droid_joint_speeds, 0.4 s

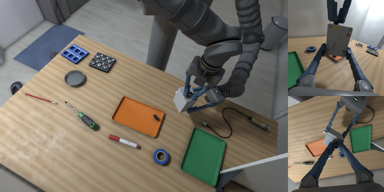R joints 118 14 -124 99 138 -73 131, 495 -30 982, -1 1 -100, 66 75 0, 14. L joints 22 36 -48 96 -56 45 -109, 477 -8 882, 17 -98 0, -98 -17 0, 69. Camera 791 -312 1517, -49 16 -86, 16 98 10

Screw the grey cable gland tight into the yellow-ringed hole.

[0.15, -0.12, -0.21, 0.00, 0.16, 0.21, 0.98, 0.92, 0.00, 0.00, 0.00, 0.00, 0.00, 0.00, 0.00, 0.53]
